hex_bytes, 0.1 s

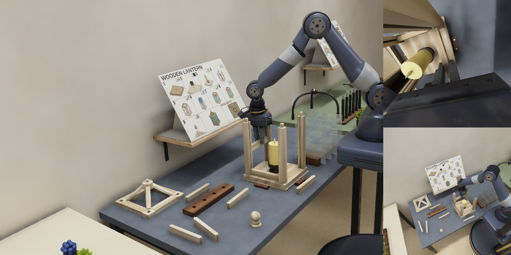R 235 597 1557, 4 100 -3, -75 5 66, 13. Base. Camera 1462, -3 31 95, 100 9 0

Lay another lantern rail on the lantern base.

7F880A8F8800800800FFF800800800
